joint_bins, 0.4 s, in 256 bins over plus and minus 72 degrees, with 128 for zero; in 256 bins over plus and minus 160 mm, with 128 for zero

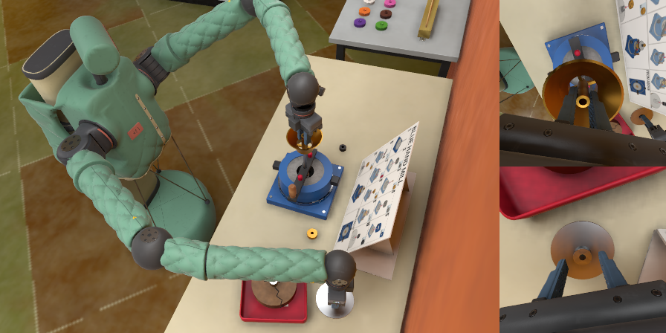R joints 101 30 -106 51 103 -87 3, 1045 -353 38, 0 0 -100, -28 96 0, 50. L joints 123 21 -107 81 120 -91 117, 827 2 279, 0 0 -100, 87 -49 0, 19. Torso joints 443. Base. Camera 1124 -789 1288, -33 50 -80, 91 40 -12

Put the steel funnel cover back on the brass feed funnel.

128 128 128 128 128 128 128 116 127 128 128 129 127 129 128 2 128 128 128 128
